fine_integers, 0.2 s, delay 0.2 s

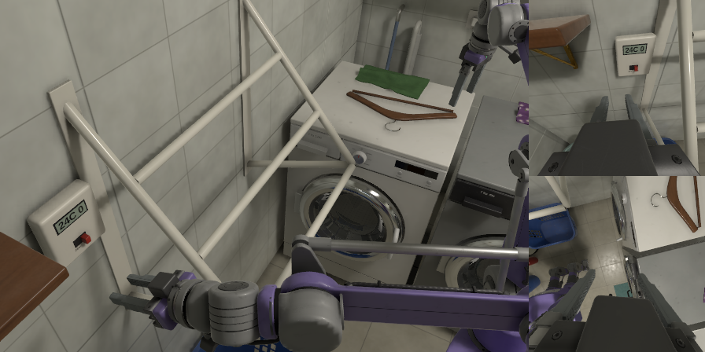R 193 -564 347, 5 -7 -100, -32 -94 5, 80. L 570 336 339, 91 0 -42, 0 -100 0, 31. Camera 167 607 972, 35 -66 -66, -88 -48 1
19257,-56398,34713,30367,-5026,1016,8000,57038,33567,33865,26481,29,16843,3051

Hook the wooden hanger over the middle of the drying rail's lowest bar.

24209,-62531,28508,28925,-8689,1900,8000,57026,33592,33856,26482,36,16845,3051
